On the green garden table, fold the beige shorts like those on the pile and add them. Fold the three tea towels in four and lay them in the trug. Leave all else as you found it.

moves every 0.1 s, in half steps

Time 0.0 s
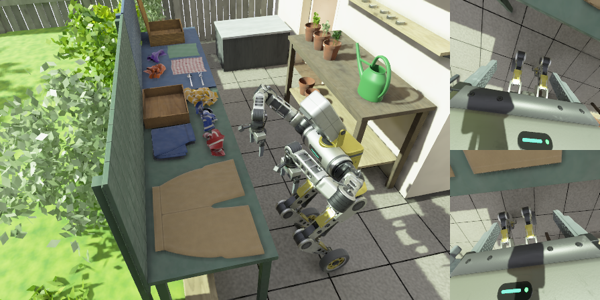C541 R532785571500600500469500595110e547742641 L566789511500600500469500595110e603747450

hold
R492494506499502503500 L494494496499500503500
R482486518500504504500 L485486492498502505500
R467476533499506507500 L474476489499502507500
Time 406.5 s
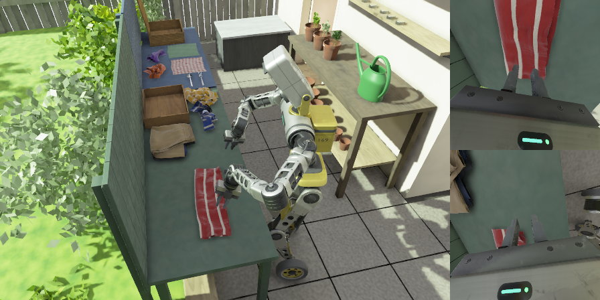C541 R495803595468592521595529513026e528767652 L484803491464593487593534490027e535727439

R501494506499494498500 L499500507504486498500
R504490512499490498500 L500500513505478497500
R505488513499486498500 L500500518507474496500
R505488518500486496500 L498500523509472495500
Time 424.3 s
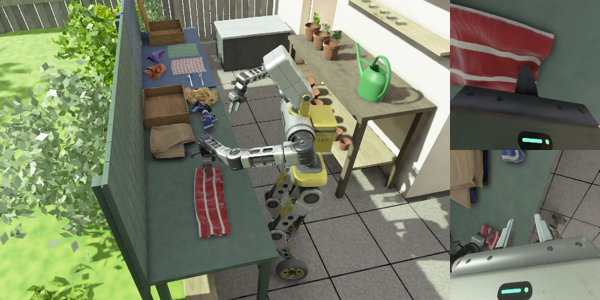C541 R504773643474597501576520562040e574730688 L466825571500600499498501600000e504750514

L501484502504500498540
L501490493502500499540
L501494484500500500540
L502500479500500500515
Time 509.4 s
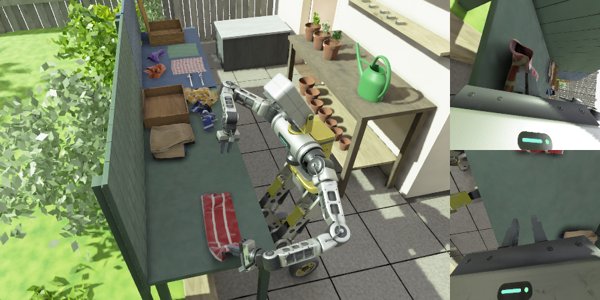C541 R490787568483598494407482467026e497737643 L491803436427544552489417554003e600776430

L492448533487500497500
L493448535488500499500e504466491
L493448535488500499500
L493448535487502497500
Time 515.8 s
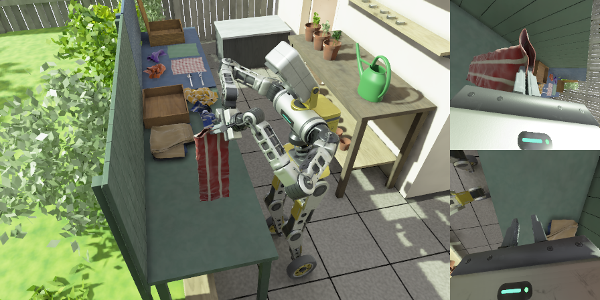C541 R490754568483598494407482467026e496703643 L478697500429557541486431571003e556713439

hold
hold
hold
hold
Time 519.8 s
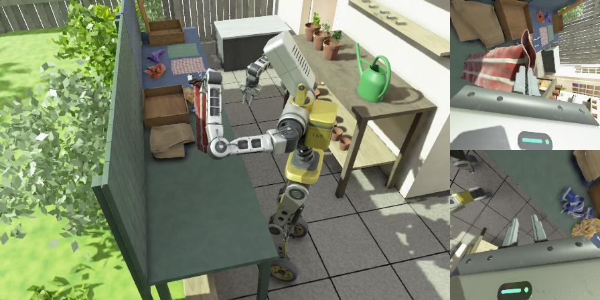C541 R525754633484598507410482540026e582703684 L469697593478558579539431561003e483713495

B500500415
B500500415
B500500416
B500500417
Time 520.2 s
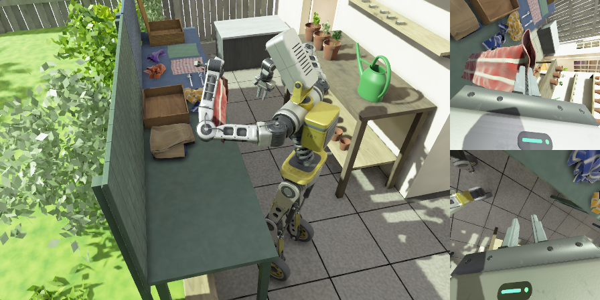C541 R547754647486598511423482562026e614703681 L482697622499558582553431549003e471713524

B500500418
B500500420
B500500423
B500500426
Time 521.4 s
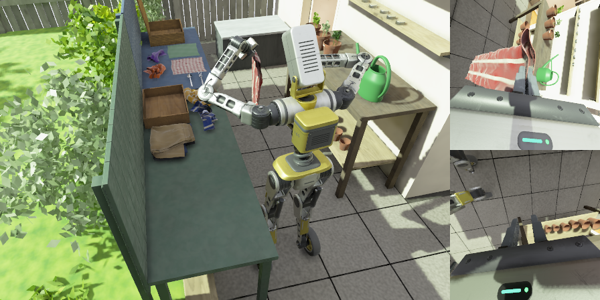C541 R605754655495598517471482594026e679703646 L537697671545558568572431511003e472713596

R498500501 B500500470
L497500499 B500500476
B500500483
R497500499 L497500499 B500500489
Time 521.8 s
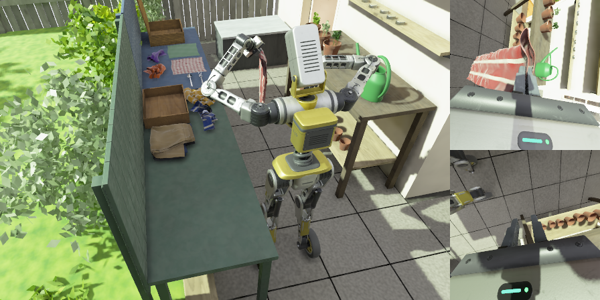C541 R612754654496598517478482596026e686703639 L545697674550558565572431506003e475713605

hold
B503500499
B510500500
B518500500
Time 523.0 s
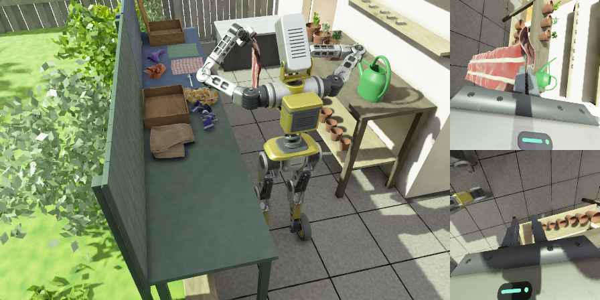C541 R603753692496598518479482596026e677703677 L537697712550558565572431505003e467713643

B567500501
B570500501
B572500501
B572500501
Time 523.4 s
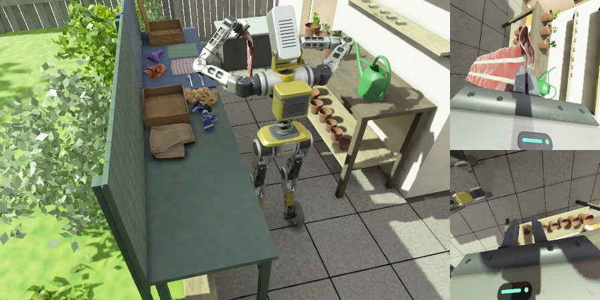C541 R596754721496598518478482596026e670703706 L530697741550558565572431506003e460713672

B571500501
B571500501
B569500501
B567500501
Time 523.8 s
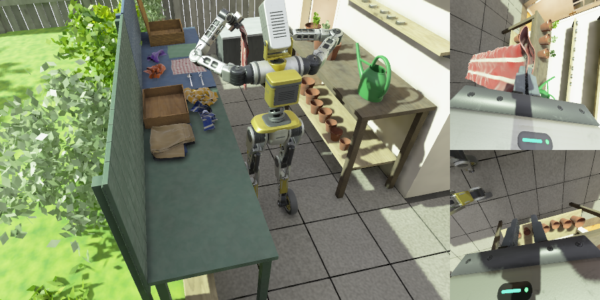C541 R589754751496598517478482596026e663703737 L523697772550558565572431506003e453713702

B563500501
B559500501
B555500501
B550500501
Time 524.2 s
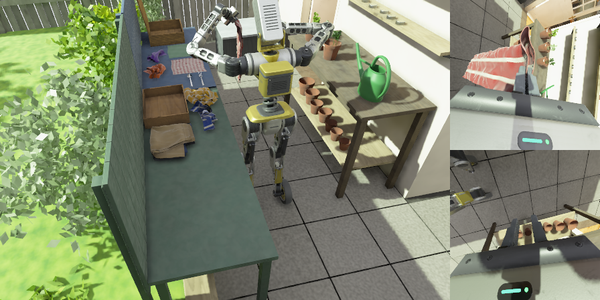C541 R583754777496598517478482596026e657703762 L516697797549558565572431506003e447713727

B544500500
L501498497 B537500500
B530500500
B523500501
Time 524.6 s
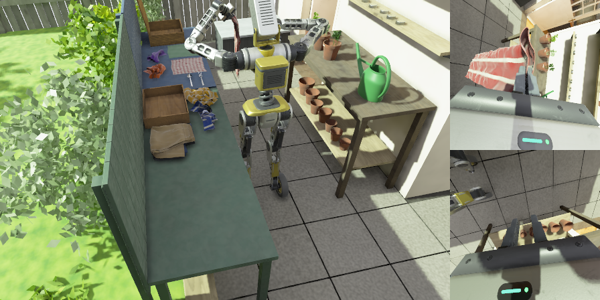C541 R579754793496598517478482596026e653703779 L512697813549558565572431506003e443713743

B516500501
B509500500
B503500502
B502500510
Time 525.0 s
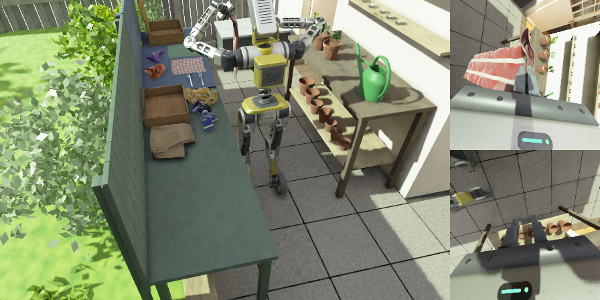C541 R578754798496598517477482596026e652703784 L511697818549558565572431506003e442713747

B504501521
L496500502 B507501532
B509500542
R498500501 L497500499500498500500 B511500551
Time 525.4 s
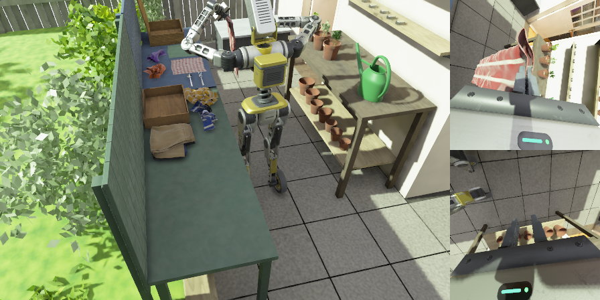C541 R568754802494598517469482593026e643703794 L500697815543558569571431513003e437713739

B513501560
B515501567
B515501572
B516501576
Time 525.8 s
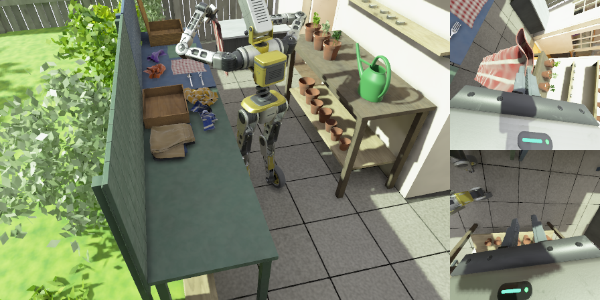C541 R546754808491598515451482585026e621703815 L476697808528558577567431527003e430713721

B517501578
L499500498 B517501579
R498500501 B516501579
L499500498 B516501577
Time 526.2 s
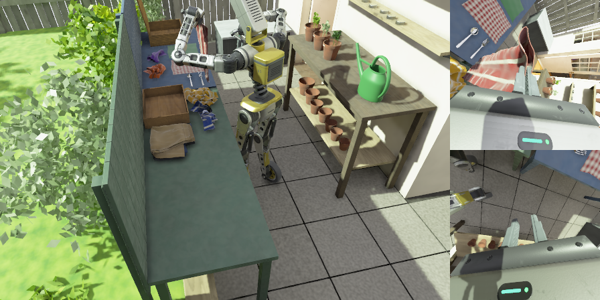C541 R518754809488598513432482572026e590703834 L451697793509558581559431542003e426713697

B515501573
B514501567
B513501560
B511501552
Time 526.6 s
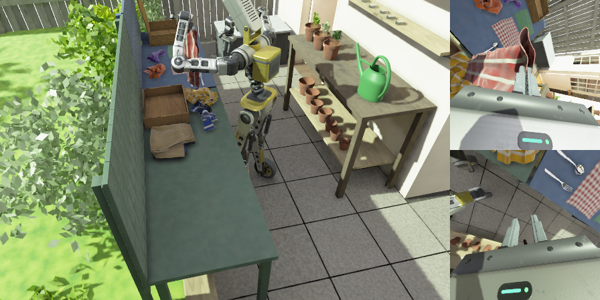C541 R495754805485598510419482556026e559703844 L432697775492557581549431553003e428713677

R502500499 L501500502 B509500543
B507500533
R503500501 L504498503 B505500522
B503500511
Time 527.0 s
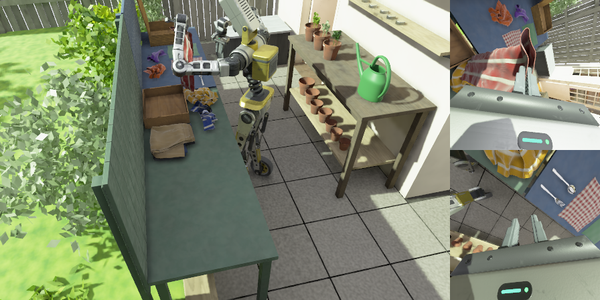C541 R483754801484598509414482547026e544703847 L424697765484558580543431558003e430713666

R503500501
L501500502
L501500502
hold
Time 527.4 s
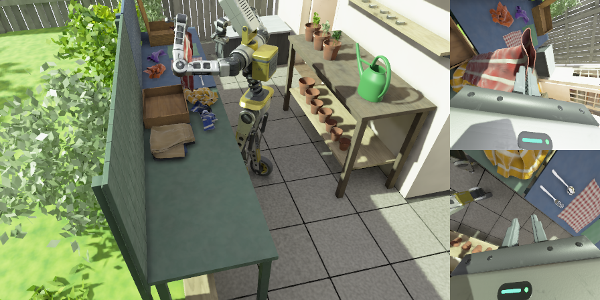C541 R483754801484598509414482547026e543703847 L424697765483558580543431558003e430713666

hold
hold
hold
hold
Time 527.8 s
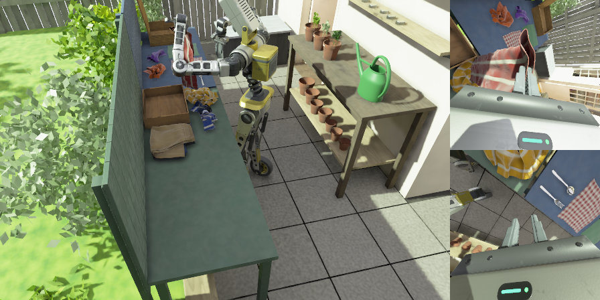C541 R483754801484598509414482547026e543703847 L424697765483558580543431558003e430713666

hold
hold
hold
hold
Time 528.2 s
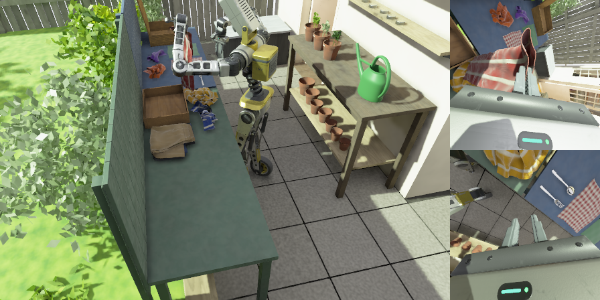C541 R483754801484598509414482547026e543703847 L424697765483558580543431558003e430713666

hold
hold
hold
hold
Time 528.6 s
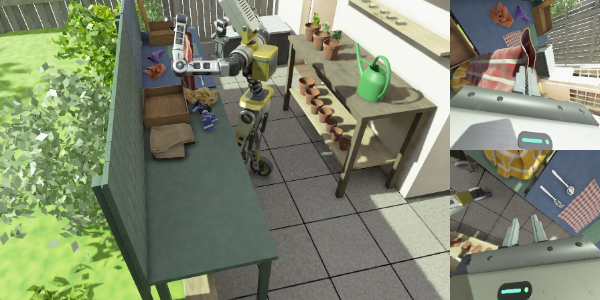C541 R483754801484598509414482547026e543703847 L424697765483558580543431558003e430713666

hold
hold
hold
hold
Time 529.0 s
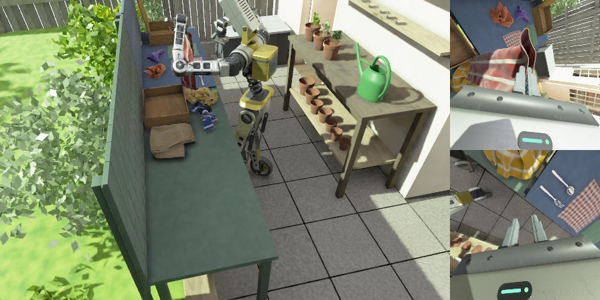C541 R483754801484598509414482547026e543703847 L424697765483558580543431558003e430713666

hold
hold
hold
hold
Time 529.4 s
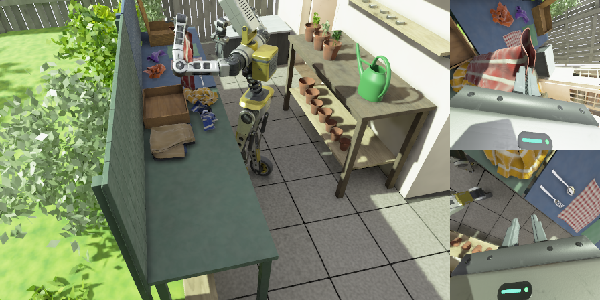C541 R483754801484598509414482547026e543703847 L424697765483558580543431558003e430713666

R496500500498500501500 L492498493500496500500
R491500500496498502500 L485496483498494501500
R487500502494498505500 L474494471498490501500
R485500501492498506500 L466492464497486499500
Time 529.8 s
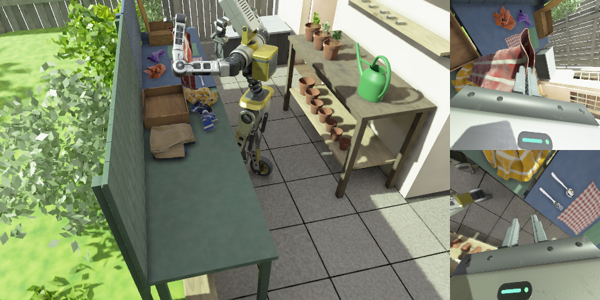C541 R481754801482598506413482547026e544704847 L421696761480558579541432561003e430712664

R482500500490498507500 L465492462497486499500
R482500500490498507500 L466494459498486501500
R483500502492498506500 L466496459496484502500
R482500500492496506500 L466494459496484502500
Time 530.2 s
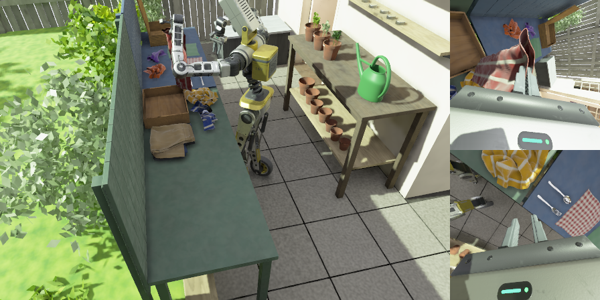C541 R478754801478597499414481547026e545706848 L413695752471559575534433566003e432712659

R480500501490498507500 L466494459497486499500
R481502503490498507500 L467496458497486499500
R483500502492498506500 L469496457498486501500
R482500500492498506500 L469496457496484502500
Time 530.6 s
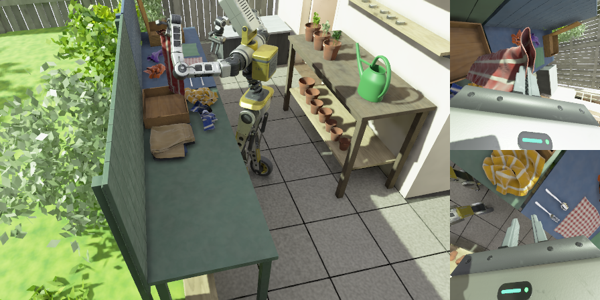C541 R474754802473596492414480546026e547708848 L406694744463561571527434570003e433711654

R479500499490496507500 L468498456496484502500
R480500501490496507500 L468500456498484501500
R481500503490498507500 L469500457497486499500
R482500500490498507500 L471498457497486499500e510494477
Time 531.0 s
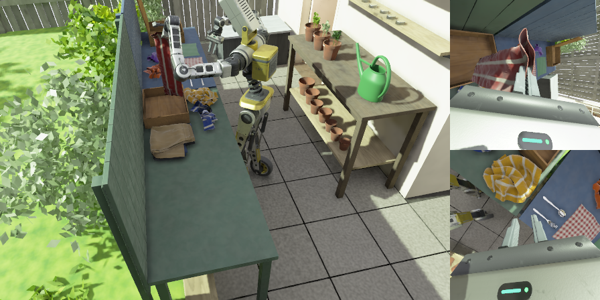C541 R469754802468594484414478546026e548710849 L399694734455562565519436574003e435711649

R482500500492498506500 L471498457496484502500
R480498501492498506500 L472500454496484502500
R480500501490498507500 L472500454497486499500
R481500503490498507500 L472500454498486501500
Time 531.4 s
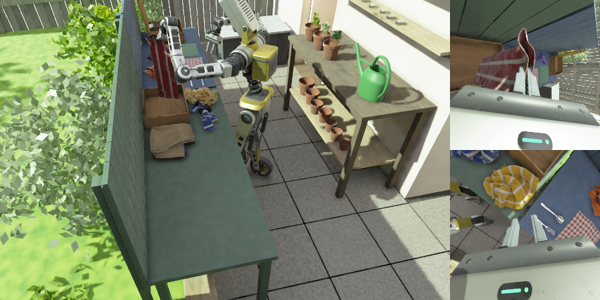C541 R465754802464591478414477546026e548712849 L393693724448563558511438577003e437711645

R481500503490498507500 L474500453496484502500
R480500501490496507500 L474500453496482502500
R480500501492496506500 L474500453497482499500
R480500501492498506500 L476502454497484499500
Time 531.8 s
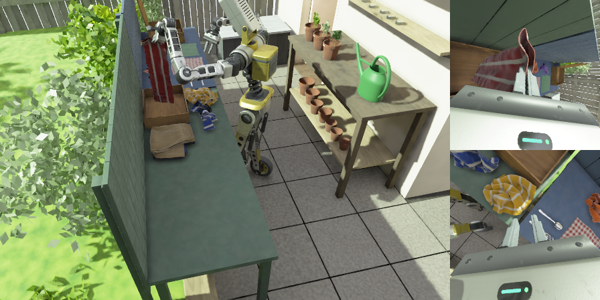C541 R461754803460587471414476545026e548714849 L387693714441564550502439580003e439711641

R480500501492498506500 L477504451496486502500
R480498501492498506500 L477504451496484502500
R480498501492498506500 L479506450497482499500
R481500503492498506500 L480508452497482499500
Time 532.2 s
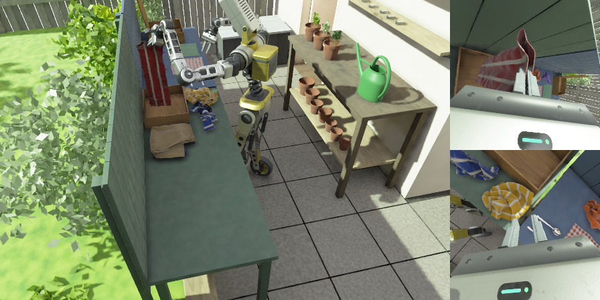C541 R457754803457583465415475546026e547715849 L382694703436564541493441581003e441712637

R486500503492498506500e500504500 L483512464496482502500
R491498500492498506500e504498500 L489518474494482501500
Re504500500 L496532488493488499500e509504486
L498544496495496498500
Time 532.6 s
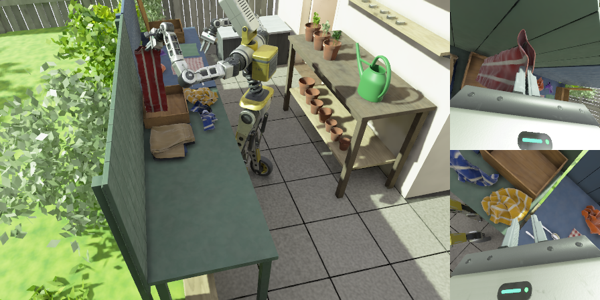C541 R455753803454579460415474546026e547716849 L380699698431566531484444582003e443712635

R500500500 L499550498496500500500
L500552500
L501540502497500499500
L501528502
